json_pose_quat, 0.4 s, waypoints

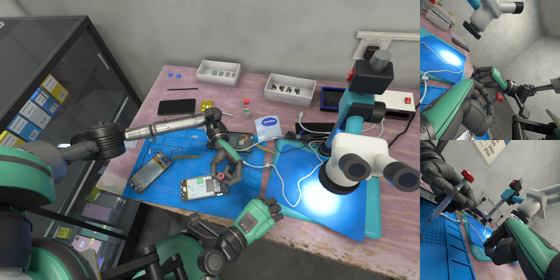R 495 46 49, 61 10 -79, 76 24 61, 0, tips 13 40 123, 21 48 125, 4 50 125, -12 51 122, -28 53 109. L 409 146 95, -77 -62 -14, -63 78 3, 0, tips 18 -38 106, 19 -54 107, 7 -45 63, -10 -43 56, -22 -41 51. Camera 362 -77 694, 13 52 -84, 88 -45 -15
{"right": {"position": [0.495, 0.046, 0.049], "rotation": [0.224, 0.571, 0.755, 0.234], "gripper": 0.000, "thumb": [0.013, 0.040, 0.123], "index": [0.021, 0.048, 0.125], "middle": [0.004, 0.050, 0.125], "ring": [-0.012, 0.051, 0.122], "little": [-0.028, 0.053, 0.109]}, "left": {"position": [0.409, 0.146, 0.095], "rotation": [0.620, 0.262, -0.710, 0.209], "gripper": 0.000, "thumb": [0.018, -0.038, 0.106], "index": [0.019, -0.054, 0.107], "middle": [0.007, -0.045, 0.063], "ring": [-0.010, -0.043, 0.056], "little": [-0.022, -0.041, 0.051]}}

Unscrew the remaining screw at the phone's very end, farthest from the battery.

{"right": {"thumb": [0.015, 0.042, 0.123], "index": [0.021, 0.050, 0.125]}, "left": {"position": [0.408, 0.146, 0.088], "rotation": [0.626, 0.238, -0.719, 0.187], "thumb": [0.021, -0.054, 0.097], "index": [0.022, -0.040, 0.098], "ring": [-0.011, -0.043, 0.056], "little": [-0.021, -0.041, 0.052]}}
